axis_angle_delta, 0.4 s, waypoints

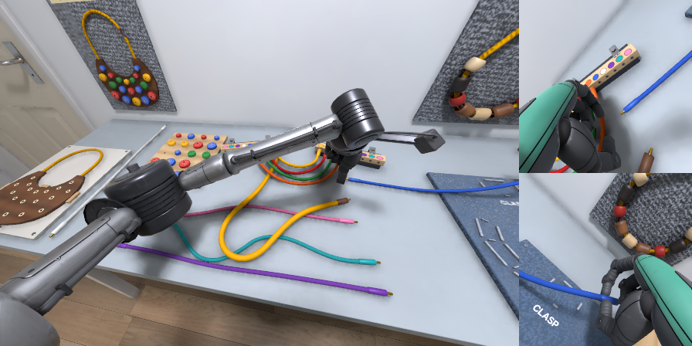R 586 -526 95, 20 4 -98, 96 20 20, 0, tips 17 38 105, 23 56 107, 7 45 62, -10 42 56, -22 42 51. L 576 -113 48, -1 0 -100, -96 26 1, 16, tips 17 -25 106, 17 -69 108, 6 -43 74, -10 -40 66, -22 -39 59. Base. Head 10 27. Camera 218 16 379, 70 16 -69, 17 -98 -5

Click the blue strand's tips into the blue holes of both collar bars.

right position: -0.1 0.0 0.0; rotation: -0.22 0.95 -0.23 0.4; thumb: 0.2 1.0 -0.6; index: -0.2 -1.1 -0.7; middle: 0.0 0.0 0.0; ring: 0.0 -0.1 0.1; little: 0.0 0.0 0.0
left position: 0.4 -3.8 -1.0; rotation: 0.01 -0.03 1.00 13.0; gripper: 1.6; thumb: 0.0 0.0 0.0; index: 0.0 0.1 0.0; middle: 0.0 0.0 0.0; ring: 0.0 0.0 0.0; little: 0.1 0.0 0.0
base: 0.0 0.0 0.0
head: 0.1 0.0
